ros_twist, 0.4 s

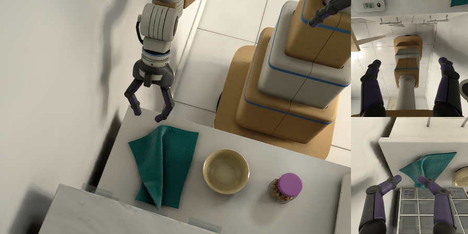R 469 -395 881, 52 0 -85, 3 100 2, 35, tips 0 -26 146, 0 25 146. L 282 -32 1117, 0 0 -100, 0 -100 0, 126, tips 0 75 146, 0 -74 147. Camera 759 -225 1700, -34 -12 -93, -30 95 -1

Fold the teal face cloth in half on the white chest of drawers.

right_twist: {linear: {x: 0.030, y: -0.003, z: -0.022}, angular: {x: 0.01, y: 0.02, z: -0.02}}
right_gripper: {position: 0.034}
right_thumb: {thumb_x: 0.000, thumb_y: 0.000, thumb_z: 0.000}
right_index: {index_x: 0.000, index_y: 0.000, index_z: 0.000}
left_twist: {linear: {x: -0.001, y: 0.001, z: 0.000}, angular: {x: 0.00, y: 0.00, z: 0.00}}
left_gripper: {position: 0.126}
left_thumb: {thumb_x: 0.000, thumb_y: 0.000, thumb_z: 0.000}
left_index: {index_x: 0.000, index_y: 0.000, index_z: 0.000}
